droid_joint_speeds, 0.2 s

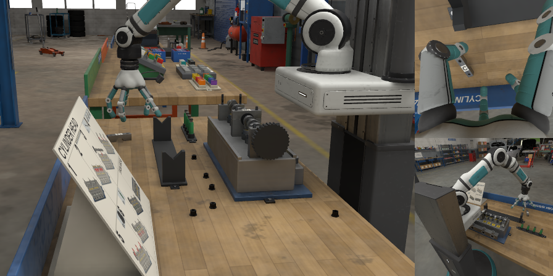R joints 34 49 82 0 49 -62, 581 -344 111, 0 0 -100, 88 48 0, 99, tips 0 -58 147, 113 -36 129, 34 47 147, -34 47 147, -113 -37 129. Torso joints 733. Base. Camera 602 1272 466, -16 -95 -26, -99 17 1

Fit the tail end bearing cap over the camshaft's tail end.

[0.12, 0.66, -0.99, 0.02, 0.34, -0.26, 0.37, 0.000, 0.000, 0.000, 0.000, 0.000, 0.000, 0.000, 0.000, 0.000, 0.000, 0.000, 0.000, 0.000, 0.000, 0.000, 0.000, 0.000, 0.000, 0.00]
